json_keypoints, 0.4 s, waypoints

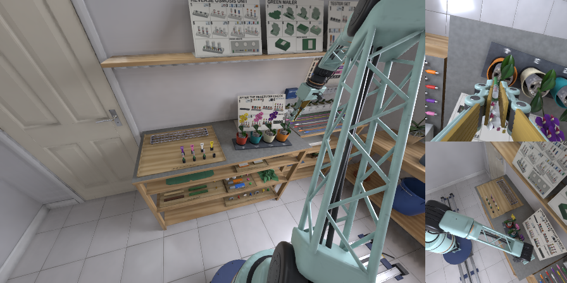R 774 -578 225, 17 2 -99, -6 100 1, 11. Camera 63 189 744, 74 -18 -65, -24 -97 0
{"arm": {"points": [754.1, -580.9, 343.2, 775.2, -593.6, 224.8, 773.4, -563.1, 225.1]}}

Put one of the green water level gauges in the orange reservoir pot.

{"arm": {"points": [753.8, -578.4, 334.8, 775.3, -590.6, 216.6, 773.7, -563.4, 216.6]}}
